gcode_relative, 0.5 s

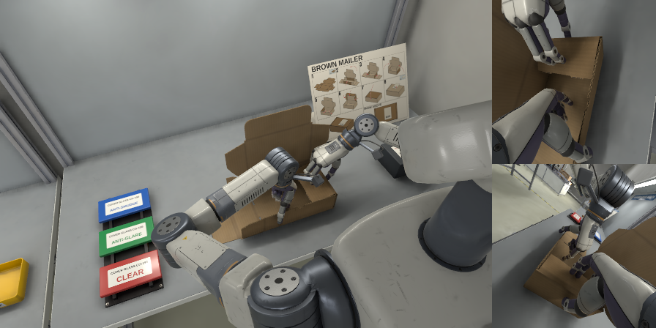R 494 -100 73, 0 19 -98, 0 98 19, 47, tips 15 16 124, 24 78 125, 6 79 126, -10 40 66, -22 39 60. L 437 51 39, -34 30 -89, -67 59 45, 63, tips 18 7 123, 15 -98 125, 6 -43 75, -10 -40 66, -21 -38 60. Base. Camera -62 303 868, 65 -18 -74, -33 -94 -5

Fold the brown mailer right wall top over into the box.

T1 G91 G1 X0.4 Y-0.6 Z-12.1 A-16.9 B-0.1 C0.0 S47.6
T1 M100 (middle) 1.0 -0.6 -0.3
T2 G91 G1 X0.0 Y0.0 Z0.0 A0.0 B0.0 C0.0 S62.8
T2 M100 (thumb) 2.0 0.0 0.2
T2 M100 (index) 0.3 4.2 1.9
